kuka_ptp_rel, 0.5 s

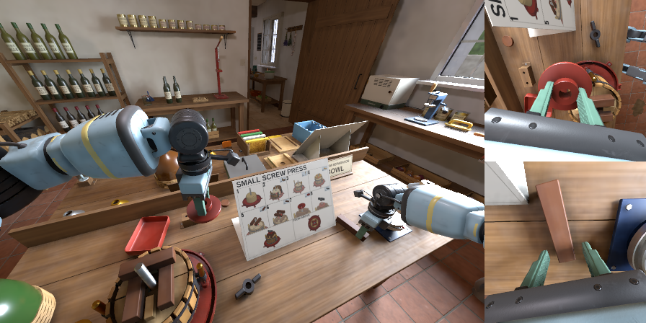R joints 95 52 -103 59 -85 64 -25, 545 -489 38, 0 0 -100, 54 -84 0, 56. L joints 116 29 -86 103 96 -96 -16, 460 103 301, 1 0 -100, -100 0 -1, 41. Torso joints 461. Base. Camera 168 0 637, 83 0 -57, 0 -100 0

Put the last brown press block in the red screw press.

R: PTP_REL {A1 -0.54, A2 -0.31, A3 0.07, A4 -0.65, A5 0.13, A6 -0.37, A7 -0.37}
R: GRIP(16.1)
L: GRIP(30.5)
